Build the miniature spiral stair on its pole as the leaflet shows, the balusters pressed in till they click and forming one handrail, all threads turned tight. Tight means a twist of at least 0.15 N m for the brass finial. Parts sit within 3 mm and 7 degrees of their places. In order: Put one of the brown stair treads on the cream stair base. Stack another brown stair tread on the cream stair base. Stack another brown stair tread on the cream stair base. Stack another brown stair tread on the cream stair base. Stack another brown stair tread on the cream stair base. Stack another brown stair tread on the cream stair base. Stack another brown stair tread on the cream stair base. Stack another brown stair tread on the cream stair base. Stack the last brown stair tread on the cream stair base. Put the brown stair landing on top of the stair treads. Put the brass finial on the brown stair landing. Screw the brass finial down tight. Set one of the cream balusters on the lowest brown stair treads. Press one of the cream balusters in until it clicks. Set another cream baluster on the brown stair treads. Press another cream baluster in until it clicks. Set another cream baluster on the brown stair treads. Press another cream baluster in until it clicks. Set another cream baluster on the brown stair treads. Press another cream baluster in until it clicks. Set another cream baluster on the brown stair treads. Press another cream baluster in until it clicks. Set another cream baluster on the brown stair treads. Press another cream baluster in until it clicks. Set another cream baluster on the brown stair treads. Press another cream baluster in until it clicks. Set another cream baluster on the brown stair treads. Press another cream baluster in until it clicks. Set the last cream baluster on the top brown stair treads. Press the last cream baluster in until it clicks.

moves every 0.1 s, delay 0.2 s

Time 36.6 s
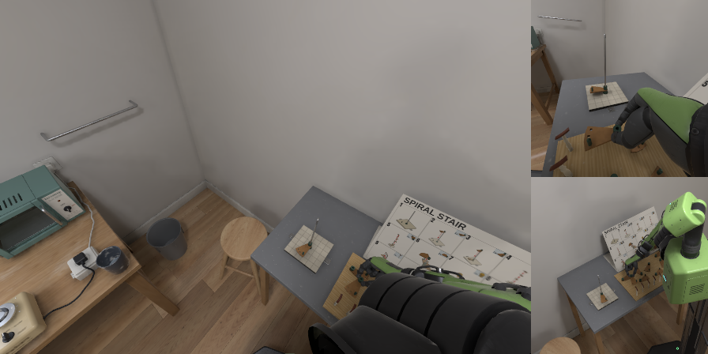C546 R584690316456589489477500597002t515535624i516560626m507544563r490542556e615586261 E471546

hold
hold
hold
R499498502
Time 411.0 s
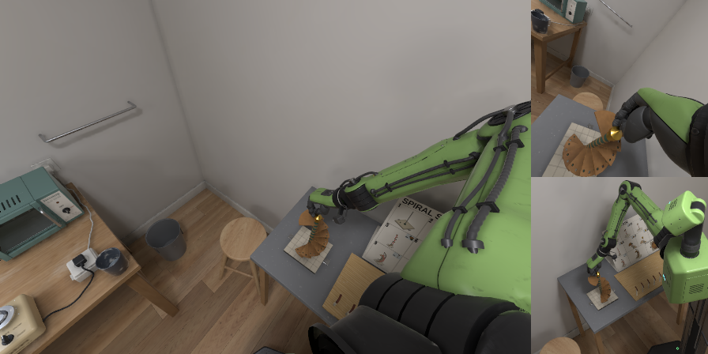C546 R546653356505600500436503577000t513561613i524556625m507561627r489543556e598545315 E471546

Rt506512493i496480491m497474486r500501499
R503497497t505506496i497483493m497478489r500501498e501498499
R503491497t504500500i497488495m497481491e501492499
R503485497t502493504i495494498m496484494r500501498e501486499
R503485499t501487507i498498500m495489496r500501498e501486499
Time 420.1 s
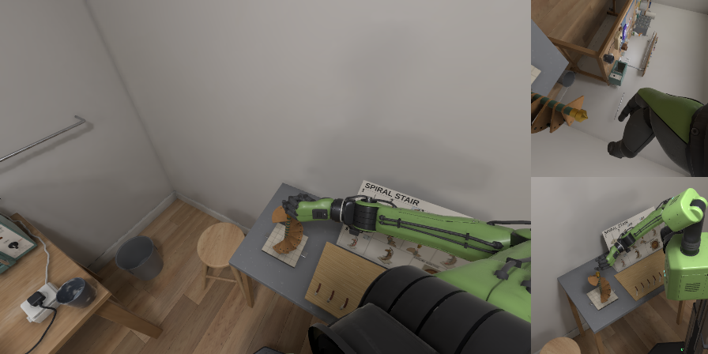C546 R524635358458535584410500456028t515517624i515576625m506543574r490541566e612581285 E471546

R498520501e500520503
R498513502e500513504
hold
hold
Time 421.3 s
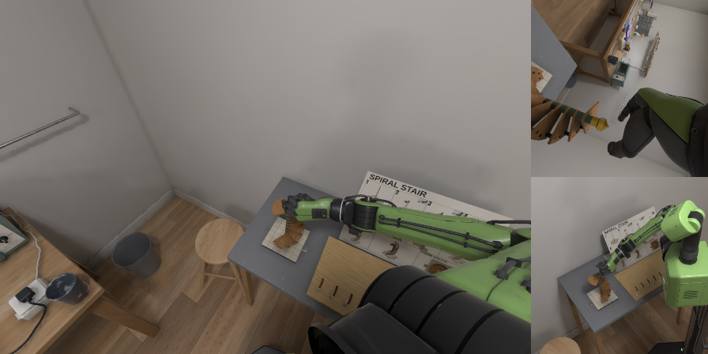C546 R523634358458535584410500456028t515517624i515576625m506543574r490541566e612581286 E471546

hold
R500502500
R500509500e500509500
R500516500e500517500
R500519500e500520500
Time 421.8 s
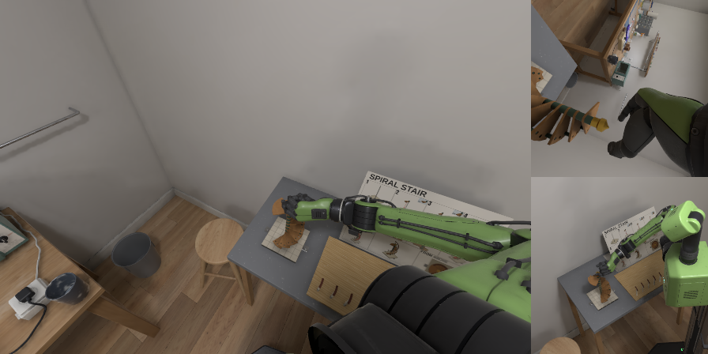C546 R523635358458535584410500456028t515517624i515576625m506543574r490541566e612581286 E471546

R500516501e500517500
R499509500e500510500
hold
hold
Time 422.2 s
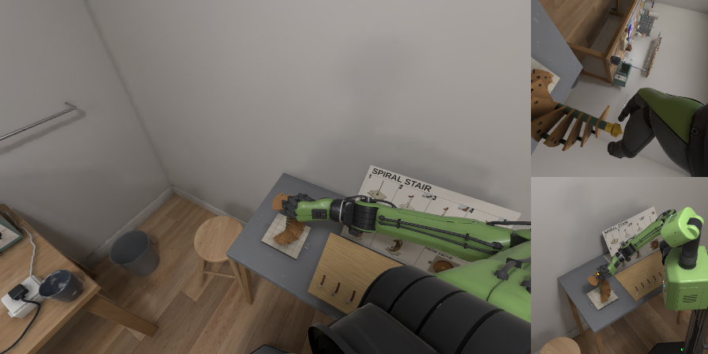C546 R523634358458534584410500456028t515517624i515576625m506543574r490541566e612581286 E471546

hold
R501501500
hold
hold
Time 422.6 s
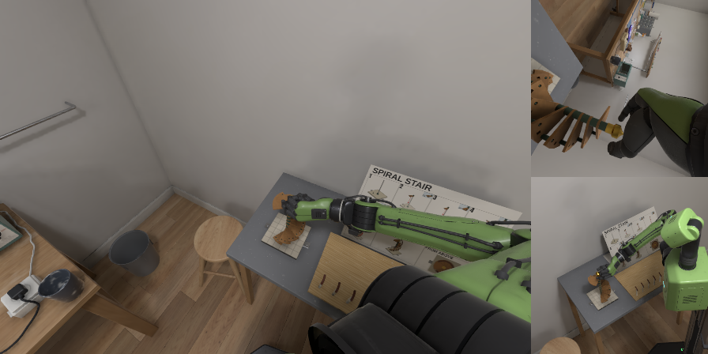C546 R523634358458534584410500456028t515517624i515576625m506543574r490541566e612581286 E471546

R500501501501501500500
hold
hold
hold
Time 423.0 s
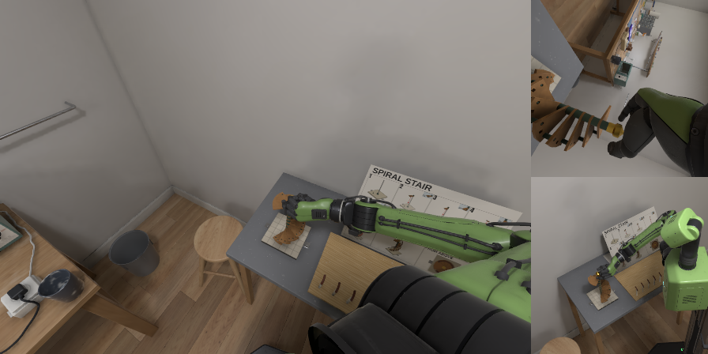C546 R524635358459534585410500457028t515517624i515576625m506543574r490541566e612582285 E471546

Rt500505500i500494500
hold
hold
Rt500504500i500494500
Rt500503500i500494500
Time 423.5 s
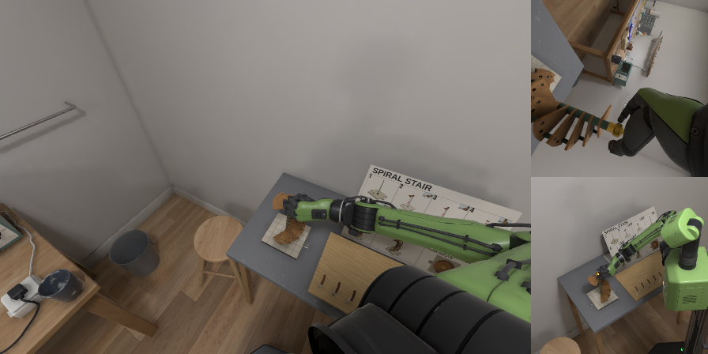C546 R524635358459534585410500457021t515521624i515571626m506543574r490541566e612582285 E471546

Rt500503500i500494500
Rt500504500i500494500
Rt500504500i500498500
Rt500504500
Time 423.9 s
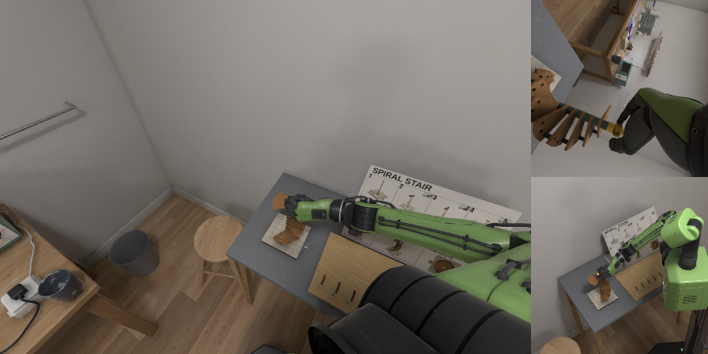C546 R524635358459534585410500456014t515526624i515566626m506543574r490541566e612582285 E471546

Rt500504500
Rt500504500
Rt500502500i500495499
Rt501510497i502485496m500500498r500500498
Rt502518494i504477492m500500497r500500497
Rt503523492i505474490m500500497
Rt502523492i504475490m500500497r500500497
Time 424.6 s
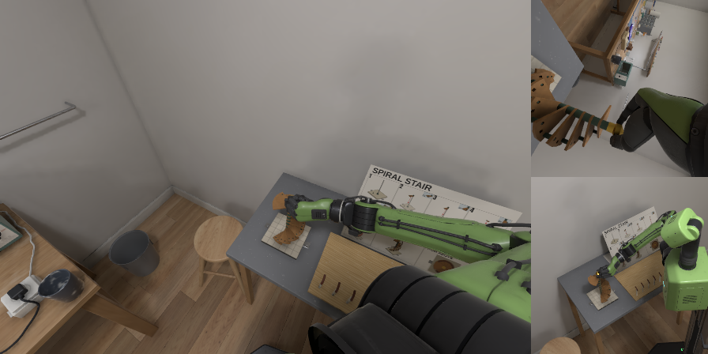C546 R524635358459534585410500456009t515529624i515565626m506543573r490541565e612582285 E471546

Ri503475490m500500497r500500497
Rm500500497
Rt502523492m500500497r500500497
R500501500499500500500
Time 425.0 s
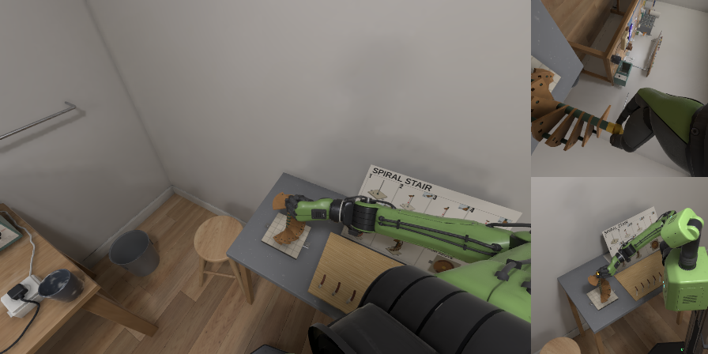C546 R523635358459534585410500456009t516530624i519564626m506543569r490541561e612582285 E471546

R499499500498501499500t504522492i496476490m500500497r500501497
R499498500496502498500
R499498500494502497500t506523492m500500497r500501498
R498498500493503497500
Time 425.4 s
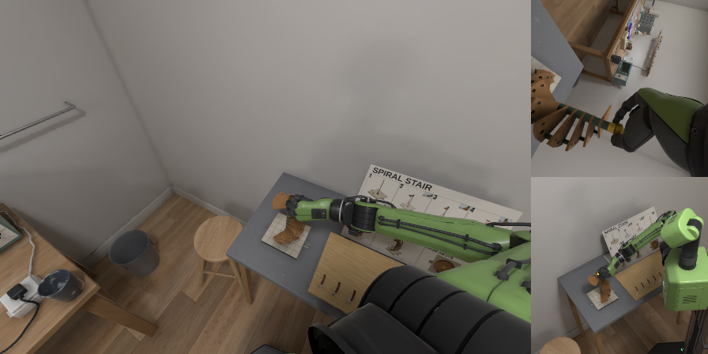C546 R523635358461536585409500458006t514531624i524561626m506543566r490541558e612581286 E471546

R498498500493505497500t507523491m500501498r499501499
R498498500494506498500t507521492i495479490r499501499
R498499500496507498500t508523491i496476489m500501499
R498498500498506499500
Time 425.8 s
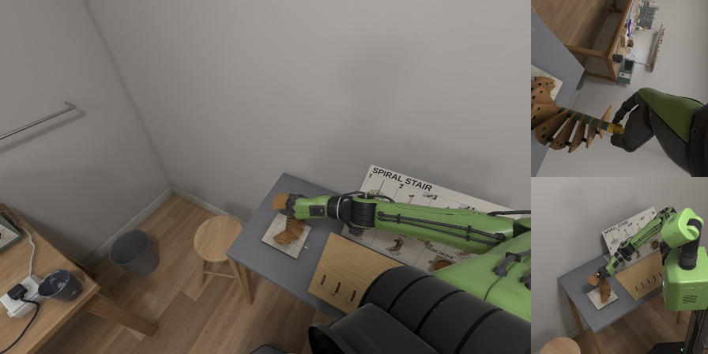C546 R523635358467546583407500463006t515531624i524561626m506544563r490542556e612576289 E471546

R497495500499505500500t502521493i502475490
hold
hold
hold
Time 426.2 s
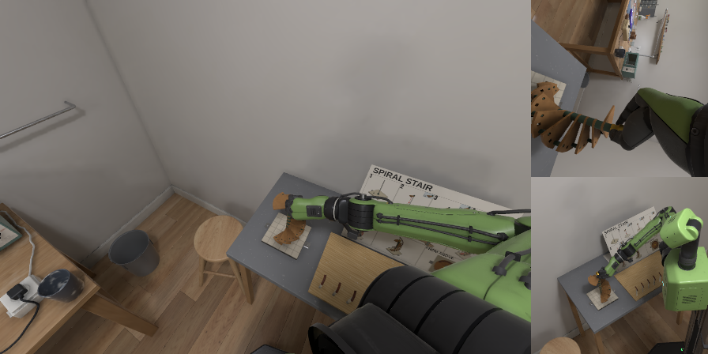C546 R524636357475550583404501471002t520537622i515562625m506545563r489543556e613577288 E471546

hold
R497494502501501501500
hold
hold
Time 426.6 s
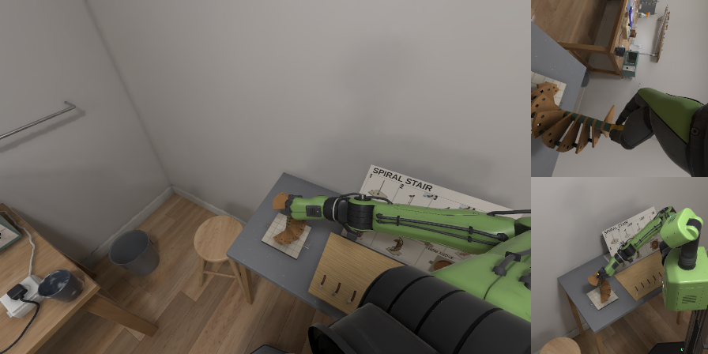C546 R524636357476550583404501472002t521537623i517562626m506545563r489543556e612577288 E471546

R497494502502502501500
R497495502502505501500
R497495501502506501500
R497495502502506501500
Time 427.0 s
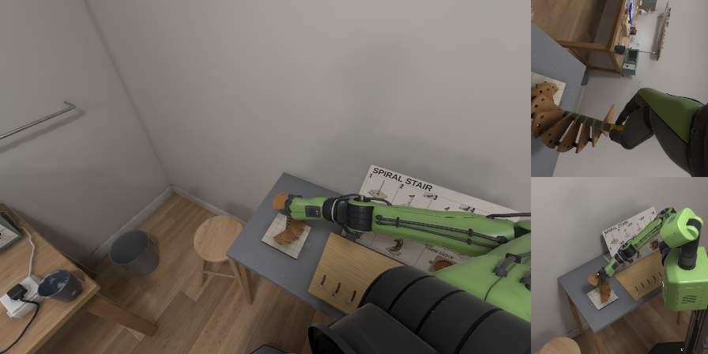C546 R524636357480550584403501476002t521537623i517562626m506545563r489543556e612579287 E471546

R497495502502505501500
R497495502502504501500
hold
hold
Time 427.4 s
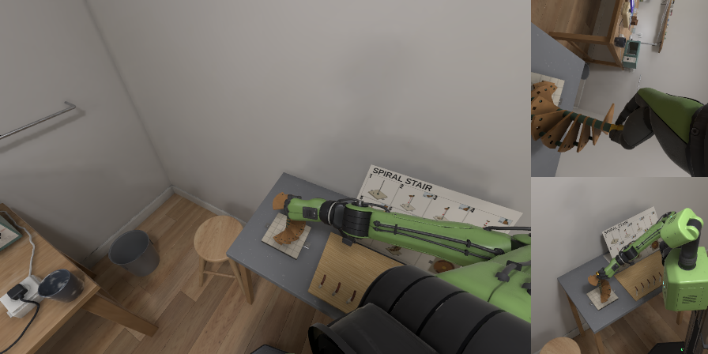C546 R524636357485549586402500482002t520536623i517562626m506545563r489543556e612584284 E471546

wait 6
Rt499527486i505467482
Rt500534481i506461477
Ri507460476
hold
Rt500533481
hold
hold
hold
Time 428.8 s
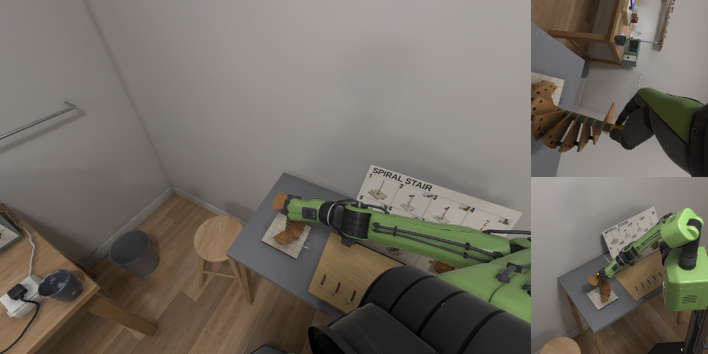C546 R524636357485548586402501483000t521538622i517561625m506545563r489543556e611585283 E471546

hold
R497494504502502501500
R497494504503505501500
R496494504503507501500
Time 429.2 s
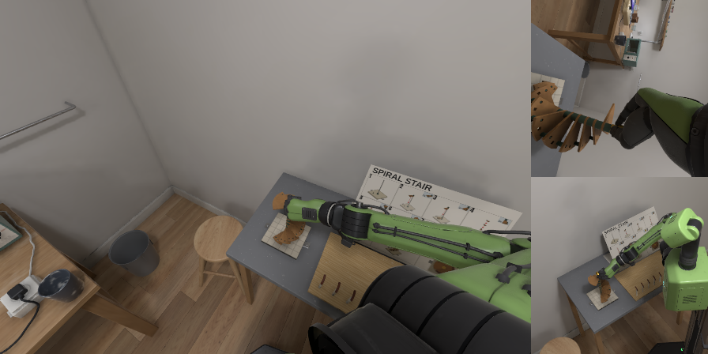C546 R524636357486549586401501483000t522542621i517561625m506545563r489543556e611586283 E471546

R496494504503509501500
R496494504503509501500
R496494504503508501500
R497494505502507501500
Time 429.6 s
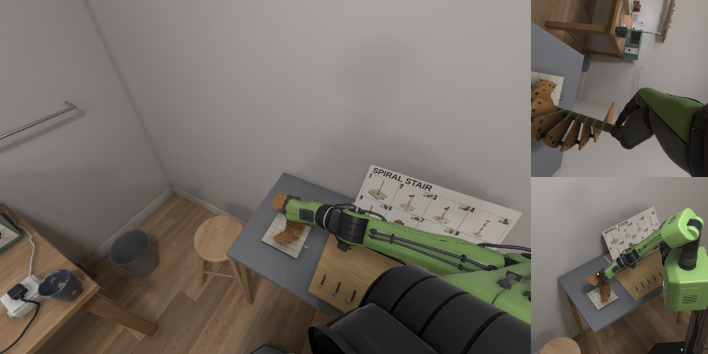C546 R524636357495547588400501494000t522542621i517561625m506545563r489543556e608595277 E471546

R497494505502505501500
hold
hold
hold
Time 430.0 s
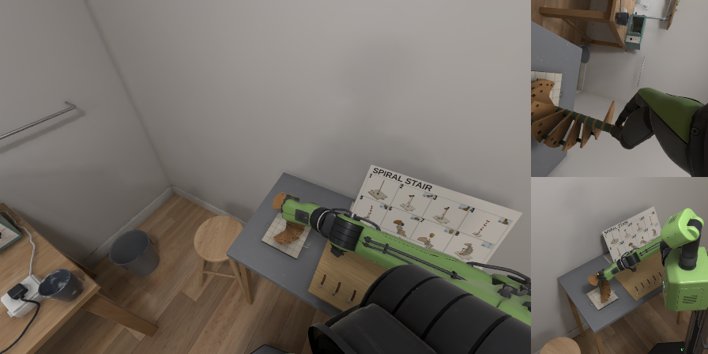C546 R524636357503546589400501503000t522541621i517560625m506545563r489543556e606601273 E471546

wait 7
R501500500500500500500
hold
Ri507464478
hold
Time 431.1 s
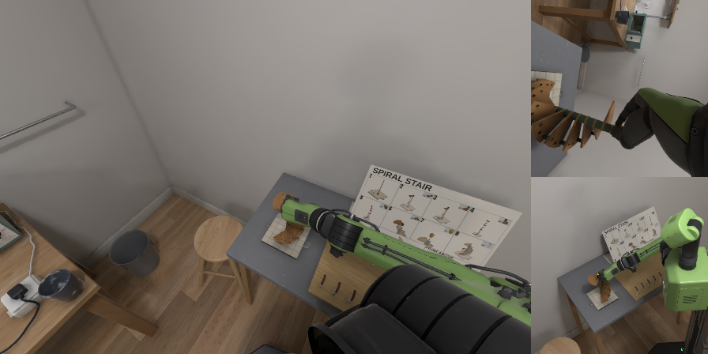C546 R524637356503546589400502502000t519542621i517557624m506545563r489543556e606601273 E471546

R501500500500500500500i507466479
hold
hold
hold
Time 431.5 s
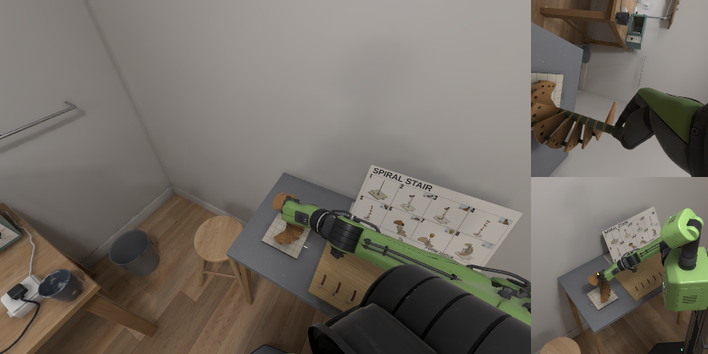C546 R524637356503546588400502502000t519542621i516557624m506545563r489543556e606601273 E471546

hold
R501500499500500500500
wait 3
Rt501527485i507467480
Rt500514493i504480490m500500502r501499503
Rt497490502i500504500m500499507r500499505
Rt496476504i499518502r500498509
R501499500t496472504i499521502m500500509r500498507
